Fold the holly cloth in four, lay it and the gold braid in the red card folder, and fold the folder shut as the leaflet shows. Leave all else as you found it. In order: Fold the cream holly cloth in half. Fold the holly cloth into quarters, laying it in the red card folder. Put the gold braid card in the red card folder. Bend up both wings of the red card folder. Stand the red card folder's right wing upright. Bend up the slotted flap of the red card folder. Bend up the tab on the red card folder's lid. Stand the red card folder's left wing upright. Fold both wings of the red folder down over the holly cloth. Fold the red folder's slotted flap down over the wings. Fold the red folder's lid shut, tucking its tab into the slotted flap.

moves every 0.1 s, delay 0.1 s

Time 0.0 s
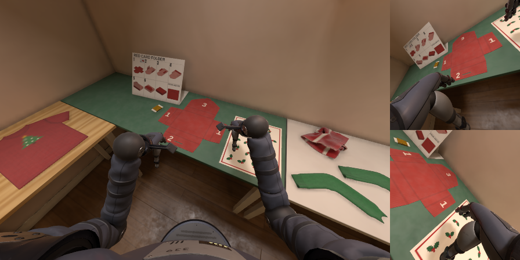C548 R546621346500600500505500600096t515488623i521606624m504606625r487607622l472604602e572625267 L466616322500600500495500400096t515512623i521394624m504394625r487393622l472396602e434630259

hold
R500503500 L500503500
R500509500e500509500 L500509500e500509500
R500515500e500517501 L500515500e501517502
R500517500e500519502 L500517500e501519503
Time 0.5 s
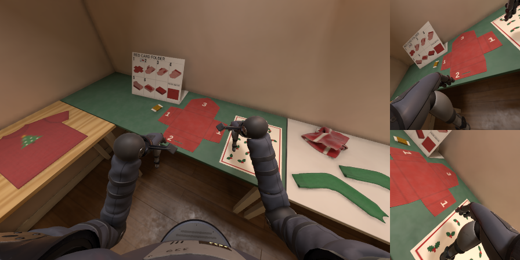C548 R546622346500600500505500600096t515488623i521606624m504606625r487607622l472604602e572624267 L466617322500600500495500400096t515512623i521394624m504394625r487393622l472396602e434629258

R500511500e500513501 L500511501e500513502
L500504500
hold
R500500500
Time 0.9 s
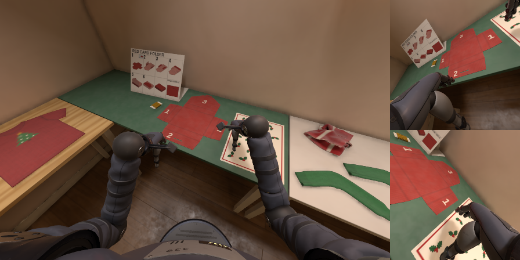C548 R546621346500600500505500600096t515488623i521606624m504606625r487607622l472604602e572625267 L466616322500600500495500400096t515512623i521394624m504394625r487393622l472396602e434630259

hold
R500501500 L500501500
B500500503
B500500513
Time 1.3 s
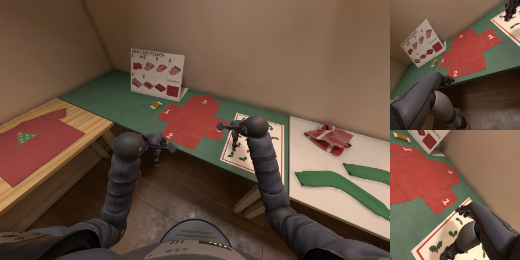C548 R546621346500600500505500600096t515488623i521606624m504606625r487607622l472604602e572625267 L466616322500600500495500400096t515512623i521394624m504394625r487393622l472396602e434630259

B500500530
R498500500 L499500500 B500500548
L498500500 B500500560
B500500566
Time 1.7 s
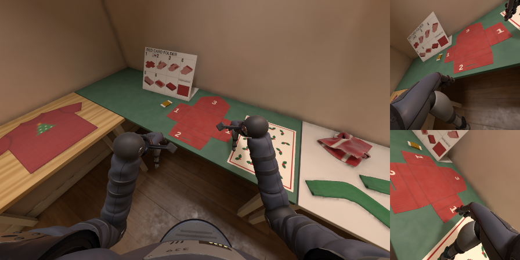C548 R546622346500600500505500600096t515488623i521606624m504606625r487607622l472604602e573625265 L466616322500600500495500400096t515512623i521394624m504394625r487393622l472396602e435630261

R499499500 L499500499 B500500566
B500500561
R500500500 B500500550
B500500535
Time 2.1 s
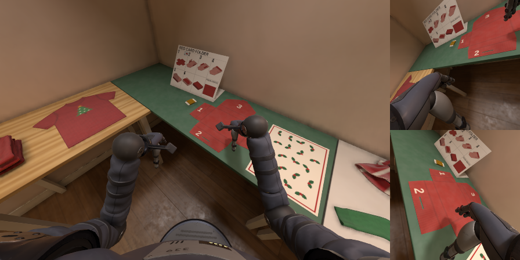C548 R546621346500600500505500600096t515488623i521606624m504606625r487607622l472604602e573625266 L465616322500600500495500400096t515512623i521394624m504394625r487393622l472396602e435630260

R502500500 B500500517
L502499500 B506500504
R502500499 B519500499
B534500499
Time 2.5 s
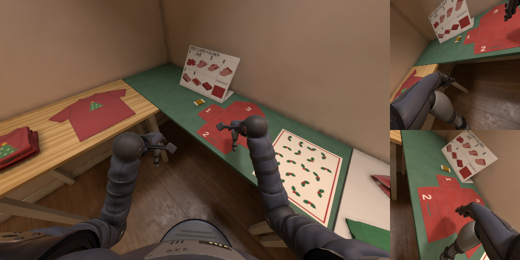C548 R546621346500600501505499600096t515488623i521606624m504606625r487607622l472604602e572625268 L466616323500600500495500400096t515512623i521394624m504394625r487393622l472396602e434630259

L500503505 B546500499
B553500499
B553500499
B547500500
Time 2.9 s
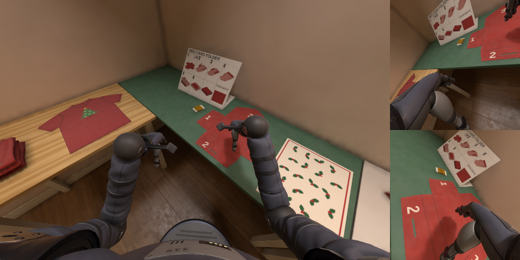C548 R546621346500600500505500600096t515488623i521606624m504606625r487607622l472604602e572625264 L466616322500600500495500400096t515512623i521394624m504394625r487393622l472396602e434630255

B535500500
R500499498 B519500500
B505500497
B499500489
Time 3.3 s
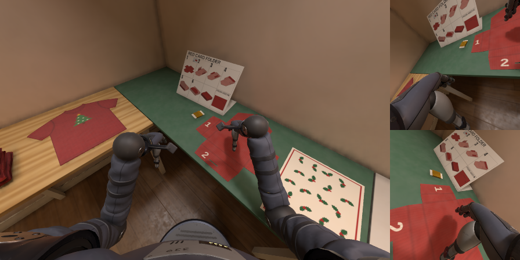C549 R546622345500600500505500600096t515488623i521606624m504606625r487607622l472604602e572625266 L466617322500600499495499400096t515512623i521394624m504394625r487393622l472396602e434630257

B498500477
L501500501 B499500464
R502501502 B500500454
L502500501 B501500445
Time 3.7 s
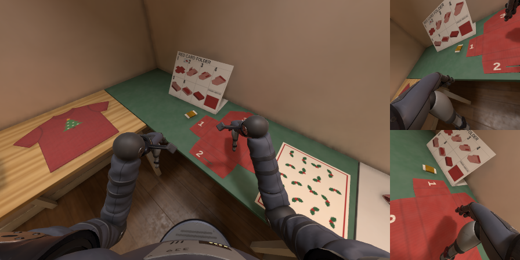C548 R546622346500600500505500600096t515488623i521606624m504606625r487607622l472604602e572625268 L466616322500600500495500400096t515512623i521394624m504394625r487393622l472396602e434630258

B500500437
B500500430
R501500499 B500500425
B500500422
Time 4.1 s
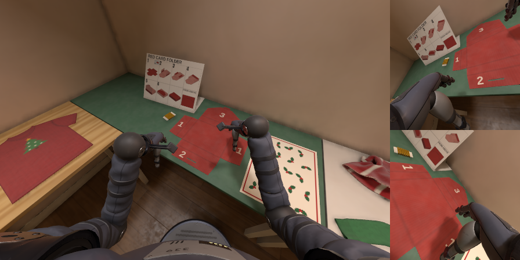C548 R547621346500600500505500600096t515488623i521606624m504606625r487607622l472604602e571625269 L466616323500600500495500400096t515512623i521394624m504394625r487393622l472396602e434630257

B500500421
B500500421
B500500423
B500500426
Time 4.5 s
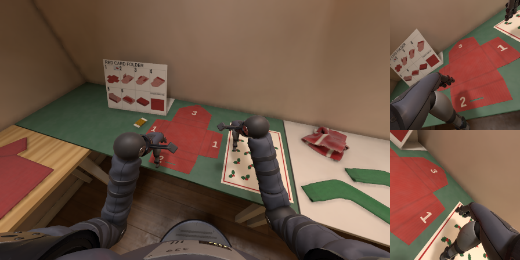C548 R547621346500600500505500600096t515488623i521606624m504606625r487607622l472604602e571625269 L466616323500600500495500400096t515512623i521394624m504394625r487393622l472396602e433630257

B500500432
B500500439
B500500448
R499500500 B500500458
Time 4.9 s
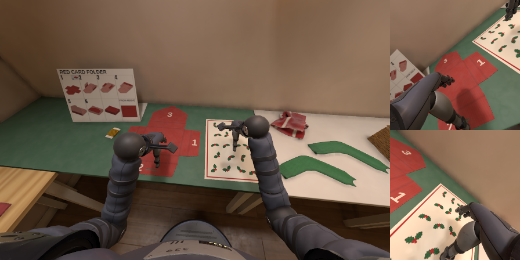C548 R547621346500600500505500600096t515488623i521606624m504606625r487607622l472604602e572625268 L466616323500600500495500400096t515512623i521394624m504394625r487393622l472396602e434630258

B500500468
R498500500 L499500499 B500500480
B500500491
hold
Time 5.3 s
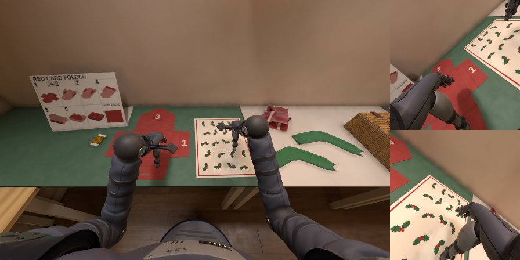C548 R546622346500600500505500600096t515488623i521606624m504606625r487607622l472604602e572625267 L466616322500600500495500400096t515512623i521394624m504394625r487393622l472396602e434630259

R499499500 L499500500
hold
hold
R500500500
hold
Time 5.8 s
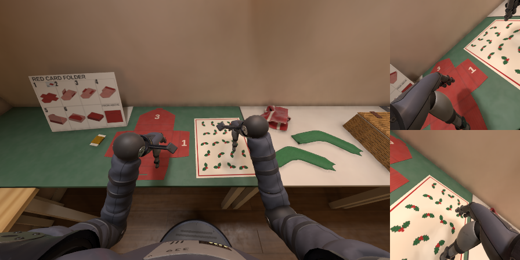C548 R546621346500600500505500600096t515488623i521606624m504606625r487607622l472604602e572625267 L466616322500600500495500400096t515512623i521394624m504394625r487393622l472396602e434630259

hold
R503501502500498501500t500507501i500493501m500492500r500493500l500495503e507499500 L507502510500498499500t500493501i500507501m500508500r500508500l500505503e494496511
R507502503500496501500t500512501i500488501m500488500r500488500l500491505e515497500 L515504522500497499500t500489501i500512501m500512500r500512500l500509505e489491522
R512503506500495502500t500512501i500487501m500488500r500488500l501491504e521495499 L523506531500495498500t500488501i500513501m500512500r500512500l501509504e494489529
R514505508500495502500t500512500i500489500m500488500r500488500l501490504e520495499 L529507536500494498500t500488500i500511500m500512500r500512500l501510504e501488531
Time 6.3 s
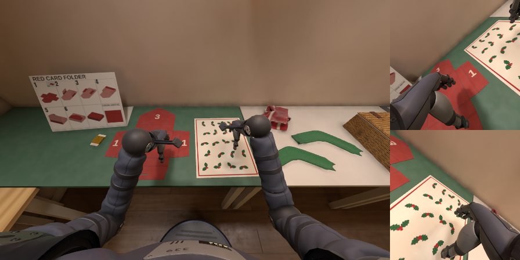C548 R548622347499600500501500600084t515497624i521595626m504597625r488597622l472598606e575625267 L470617329501600500498500400084t515503624i521405626m504403625r487403622l472402606e432628264

R516505509500496502500t500502500i500500499m500499500r500494500l500495502 L535508534500496498500t500497500i500500499m500501500r500506500l500505502e505487532
R517505509t500511500i500495500m500497500r500494500l500495502 L539509531501497498500t500489500i500505500m500503500r500506500l500505502e509487530
R518506510500499501500t500504500i500497500m500496500r500497500l500496501 L541510526t500496500i500503500m500504500l500504501e509485530
R519506510t500504500i500494500m500495500r500496500 L543511523t500496500i500506500r500504500e507482533
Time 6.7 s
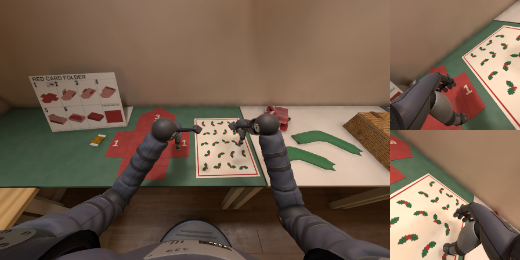C548 R555624351497600500496500600067t515507625i521588625m504590625r488588622l472590609e582623267 L485621343503600500504500400067t515492625i521411625m504410625r488412622l472410609e434623277

R520506511m500495500 L545512522i500501500m500501500r500502500e508478534
R520506511t500513499i500494500 L544512520t500486499i500507500m500503500e512477532
R517505510t500501500i500499500 L538510516t500499500i500501500e517484522
R513505507i500501500 L530508512t500492500i500505500m500504500
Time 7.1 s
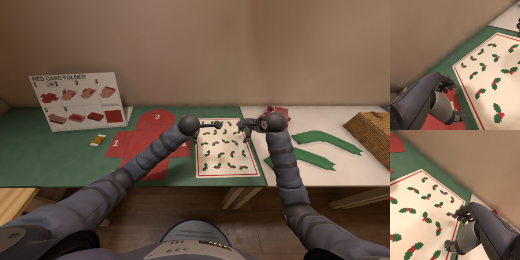C548 R563627355496600500496500600054t515515624i521582625m504585625r488585622l472587609e586622267 L503626352503600500505500400054t515485624i521418625m504414625r488415622l472413609e438614291

R508502504t500494500 L517504506t500507500i500498500m500501500
R503500501
Lm500499500
hold
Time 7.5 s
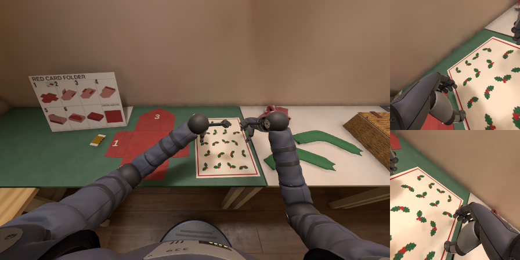C548 R566628357496600500496500600060t515510624i521584625m504584625r488585622l472587609e587621267 L509628355504600500505500400058t515489624i521417625m504416625r488415622l472413609e443612294

R500502500 L500501500
R500508499 L501507500
R500515499 L501514499
R501521499501500500500 L501522499
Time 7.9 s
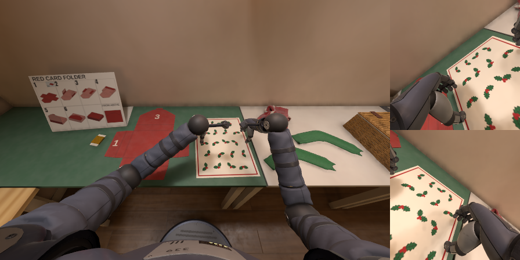C548 R566630357496600500496500600060t515509624i521584625m504584625r488585622l472587609e587621267 L509630355504600500504500400060t515491624i521416625m504416625r488415622l472413609e443613294

R501524499 L501525499
R501520499 L500520499
R500513499 L500512500
R500508500 L500508500
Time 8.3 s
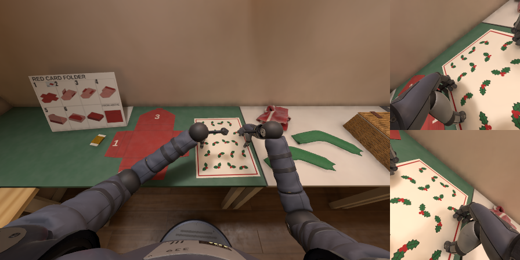C548 R566639357496600500496499600060t515509624i521584625m504584625r488585622l472587609e587624262 L510639354504600500504500400060t515491624i521416625m504416625r488415622l472413609e442615290

R500506500 L500506500
L500503500
Rm500501500 L500503500
hold
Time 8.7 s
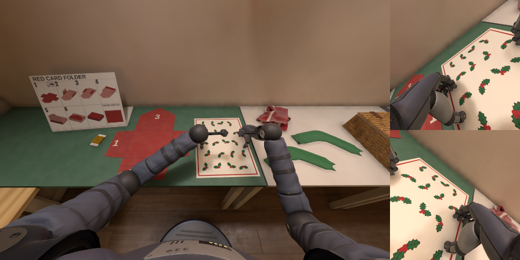C548 R566640357496600501496499600059t515510624i521584625m504584625r488585622l472587609e587624261 L510640355504600501504501400060t515491624i521416625m504416625r488415622l472413609e442616290

hold
R500505500 L500504500
R500506500t500505500i500496500m500496500r500496500l500496500 L500505500t500495500i500504500m500504500r500504500l500504500
Ri500495500r500495500 Lt500494500i500505500m500505500r500505500
Ri500495500m500495500r500495500l500496500 Li500505500r500505500l500504500
Rt500505500i500495500m500496500r500495500l500496500 Li500505500m500504500r500505500l500504500
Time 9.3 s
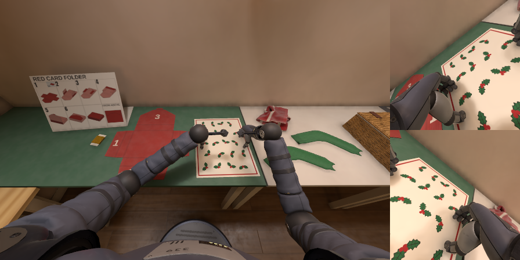C548 R566640357496600501496499600055t515510624i521580625m504581625r488581622l473583609e587624262 L510640355504600501504501400055t515489624i521420625m504419625r488419622l473417609e442616290

Ri500495500m500496500r500495500l500496500 Lt500495500i500505500m500504500r500505500l500504500
Rt500506500i500495500m500496500r500495500l500496500 Li500505500m500504500r500505500l500504500
Rt500501500i500495500m500496500r500495500l500496500 Lt501500500i500505500m500504501r500505500l500504500
Ri500495500m500496501r500495500l500496500 Li500505500m500504501r500505500l500504500
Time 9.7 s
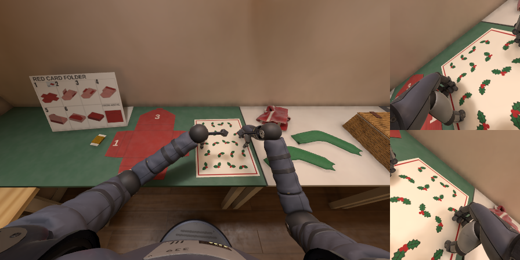C548 R566640357496600501496499600049t514511624i521574625m504577625r488575622l472578609e587624262 L510640355504600501504500400048t515488624i521426625m504423625r488425622l472422609e443616290

Ri500495500m500496501r500495500l500496500 Li500505500m500504500r500505500l500504500
Ri500495500m500496500r500495500l500496500 Lt500499500i500505500m500504500r500505500l500504500
Ri500495500m500496500r500495500l500496500 Li500505500m500504500r500505500l500504500
Ri500495500m500496500r500495500l500495500 Li500506500m500504501r500505500l500505500
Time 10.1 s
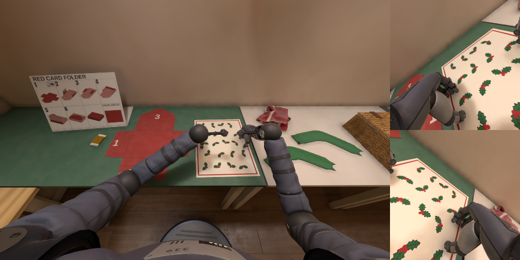C548 R566640357496600501496499600045t514510624i521568625m504572625r488568622l472573609e587624262 L510640355504600501504501400044t515489624i521432626m504428625r488432622l472427609e442616290

Ri500495500m500496500r500495500l500495500 Li500506500m500504501r500505500l500505500
Ri500495500m500496500r500495500l500495500 Li500506499m500504500r500505500l500505500
Ri500495500m500496500r500495500l500494500 Li500506500m500505500r500505500l500506500
Ri500495500m500496501r500495500l500494500 Li500505500m500504500r500505500l500506500
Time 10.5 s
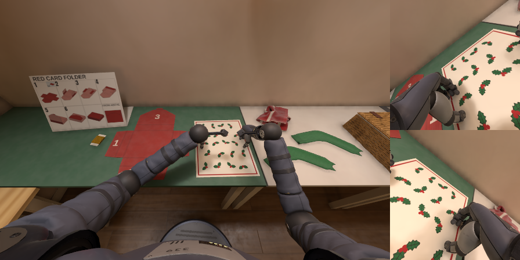C548 R566640357496600501496499600040t514510624i521563626m504567625r488562622l472567610e587624262 L510640355504600501504501400038t515489624i521439625m504433625r488438622l472433610e442616290

Ri500494500m500496501r500495500l500494500 Li500505500m500504500r500505500l500506500
Ri500494500m500496500r500495500l500494500 Li500506499m500504500r500505500l500506500
Ri500494500m500495500r500494500l500494500 Li500505500m500504500r500505500l500506500
Ri500494499m500495500r500494500l501494500 Li500505500m500504500r500505500l501506500
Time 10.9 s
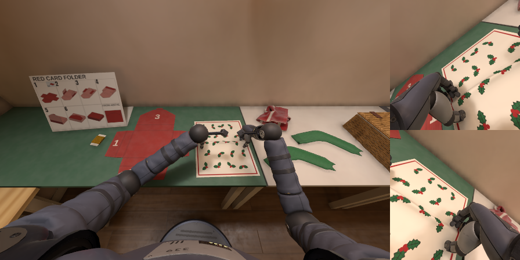C548 R566640357496600502496498600034t515511624i521557626m504562625r488555622l472559610e587624262 L510640355504600501504501400031t515488624i521445625m505439625r488444622l472441610e442616290

Ri500493499m500495500r500494500l501494500 Li500504500m499504501r500506500l501506500
Ri500494499m500496500r500494500l500494500 Li500505499m499504500r500506500l500506500
Rm500496500l500495499 Li500505499m500504500l500505499
Ri500496499m500496500 Lm500504500
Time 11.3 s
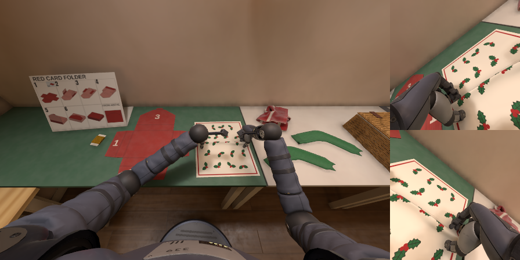C548 R566640357496600501496499600026t515512624i521549625m504555625r488548622l472551610e587624262 L510640355504600501504501400026t515488624i521451625m504444624r488451622l472449610e442616290

Rm500496501 Lm500503501
Rm500497501 Lm500503501
Rm500497501 Lm500503501
Rt500505501i500502501 L500505500m500503501
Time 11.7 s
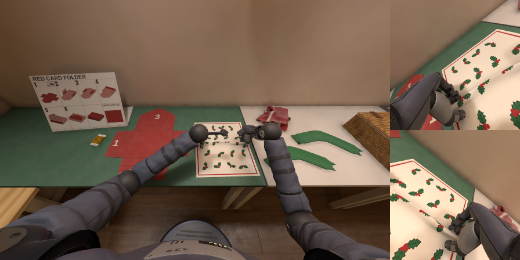C548 R566640357496600501496499600021t515512624i521546624m504549624r488546622l472549609e587624262 L510640355504600501504500400022t515488624i521453624m504450624r488453622l472451609e443616290

Rt501523497i499496498m500499499 Lt500490500m500499501
Rt503537492i498488494m500496497 Lt501476497i499507497m500501499
Rt504544486i498482491m500492496 Lt503463492i498513494m500504497
Ri498486493m501492497 Lt504460486i498516491m501509495
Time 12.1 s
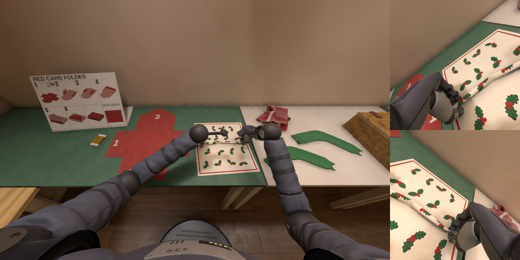C548 R566640357496600501496499600000t515530622i521543623m504546623r488546622l472549609e587624262 L510640355504600500504500400004t515474623i520458623m504452624r488453622l472451609e443616290

Rt503530488m501492497 L499504501t504469488m501508497
Rt504530487 Lt504469488
R501503500 L499503501m499506498
R501497500 L499496501t504470487
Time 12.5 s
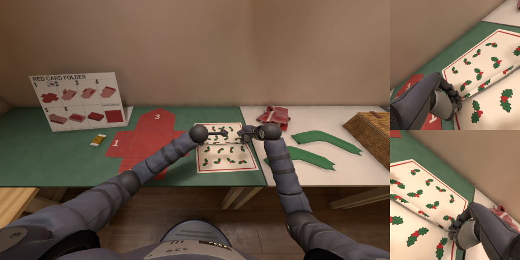C548 R566640357496600501496499600000t515533622i520545624m506544623r488546622l472549609e587624262 L510641355504600500504500400000t515469623i521455624m506456623r488453622l472451609e442616290

R501488500 L499488501t504470487
R501477501 L500477501
R500471500 L500471500e502490512
R500473500 L500473500
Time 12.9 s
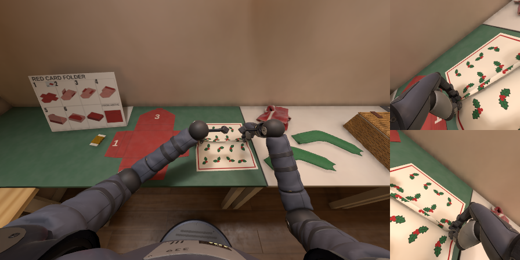C548 R566634357496600501496499600000t515534623i520545624m506544624r488546622l472549609e587623263 L510634354504600500504500400000t515469623i521455624m507456624r488453622l472451609e443615291

R500480500 L500480500
R500489500 L500489500
hold
hold
